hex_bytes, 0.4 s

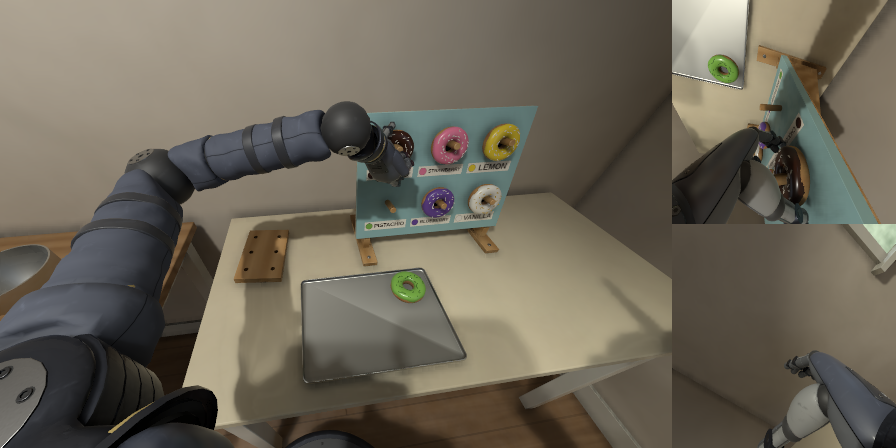R 563 60 128, 39 1 92, 92 3 -39, 96, tips 15 -12 123, 21 106 124, 4 106 125, -13 107 122, -28 104 102. L 131 238 507, 52 1 86, -27 -95 17, 88, tips 15 5 124, 23 -98 126, 6 -98 125, -10 -40 66, -22 -40 59. Head 24 42. Camera 532, 0 67 74, 100 0 0

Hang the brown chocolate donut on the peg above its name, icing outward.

8008008008008008000008008008008008008008008008008008008008008008008088007FB7C977783C150800800800800800800800800800800800800800800800800800
